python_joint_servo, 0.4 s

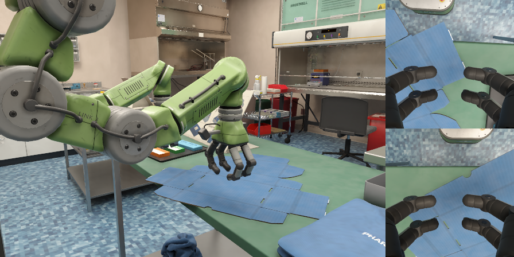R joints -9 -28 81 61 118 151 35, 447 -135 100, 0 1 -100, -3 100 1, 33, tips 18 -25 131, 18 24 131, -18 24 131, -18 -24 130. L joints 2 -33 82 65 118 151 27, 435 208 100, 0 -1 -100, -3 100 -1, 34, tips 18 25 130, 18 -25 131, -18 -25 131, -18 25 131. Torso joints 747. Base. Camera -13 -694 383, 52 83 -21, 84 -54 -1
right.servo_j([-0.160, -0.488, 1.410, 1.064, 2.065, 2.629, 0.614])
right.gripper.move(0.033)
right.move_thumb(0.018, -0.025, 0.131)
right.move_index(0.018, 0.024, 0.131)
right.move_middle(-0.018, 0.024, 0.131)
right.move_ring(-0.018, -0.024, 0.130)
left.servo_j([0.032, -0.569, 1.431, 1.130, 2.052, 2.639, 0.473])
left.gripper.move(0.034)
left.move_thumb(0.018, 0.025, 0.130)
left.move_index(0.018, -0.025, 0.131)
left.move_middle(-0.018, -0.025, 0.131)
left.move_ring(-0.018, 0.025, 0.131)
torso.move(0.747)
base.move(0.000, 0.000, 0.000)

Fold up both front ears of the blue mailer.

right.servo_j([0.033, -0.243, 1.286, 0.856, 2.232, 2.502, 0.296])
right.gripper.move(0.034)
right.move_ring(-0.018, -0.025, 0.130)
left.servo_j([-0.142, -0.698, 1.265, 1.447, 2.165, 2.582, 0.981])
